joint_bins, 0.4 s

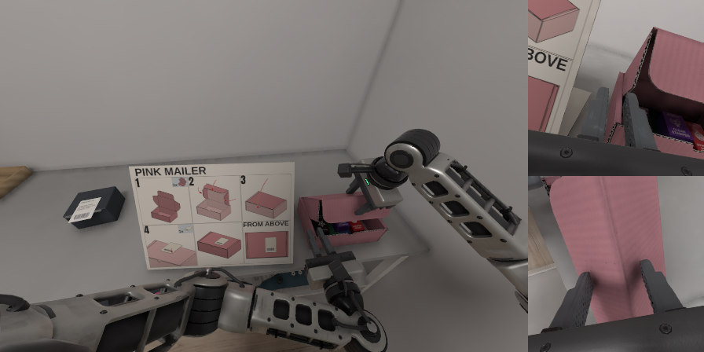R joints 46 36 -42 108 51 -103 -60, 474 -178 169, 25 8 -96, 92 28 27, 53. L joints 29 -12 -92 76 -54 -109 98, 390 -78 111, 94 33 -10, 33 -94 5, 18. Torso joints 463. Base. Head 10 42. Camera 122 14 543, 73 13 -67, 17 -98 0

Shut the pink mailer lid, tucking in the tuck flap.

128 128 128 128 128 128 128 122 117 158 181 198 184 167 57 42 128 128 128 128 128 128
